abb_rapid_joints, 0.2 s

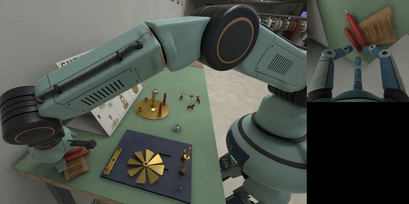R joints -17 59 52 -32 58 -32, 690 113 34, 25 -36 -90, 44 87 -22, 29, tips 0 -23 147, 19 11 147, -19 11 146. Torso joints 282. Base. Camera 440 390 423, -5 -84 -55, -100 1 8
MoveAbsJ [-17.4,58.6,52.0,-32.3,57.9,-32.2], vmax, fine, tool0;
g_MoveTo 29.4;
Set_thumb [0.0,-22.9,146.7];
Set_index [19.4,11.4,146.8];
Set_middle [-19.5,11.4,146.3];
Set_torso [281.9];
Set_base [0.0,0.0,0.0];

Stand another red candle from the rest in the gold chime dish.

MoveAbsJ [-17.2,56.9,55.5,-32.7,56.4,-31.4], vmax, fine, tool0;
g_MoveTo 29.9;
Set_index [19.7,10.9,146.1];
Set_middle [-20.1,11.8,145.9];
Set_base [-0.1,-0.1,0.0];
